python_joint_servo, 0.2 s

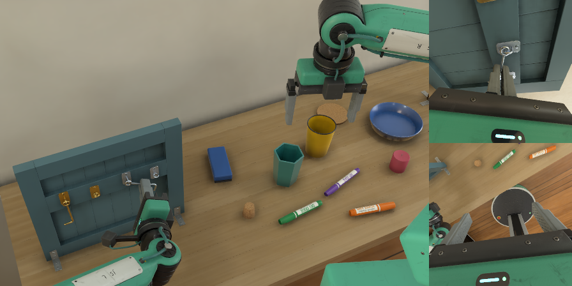R joints 122 7 -90 85 -59 96 -100, 494 84 410, 0 0 -100, 0 -100 0, 110. L joints 81 88 -113 134 -33 -60 5, 536 434 180, 99 15 -6, 11 -31 94, 3. Torso joints 577. Camera -236 357 1080, 71 -7 -71, -8 -100 2
right.servo_j([2.128, 0.115, -1.568, 1.477, -1.025, 1.683, -1.747])
right.gripper.move(0.110)
left.servo_j([1.413, 1.544, -1.976, 2.336, -0.580, -1.051, 0.085])
left.gripper.move(0.003)
torso.move(0.577)

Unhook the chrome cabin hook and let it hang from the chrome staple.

left.servo_j([1.398, 1.505, -1.977, 2.334, -0.551, -1.147, -0.086])
left.gripper.move(0.004)
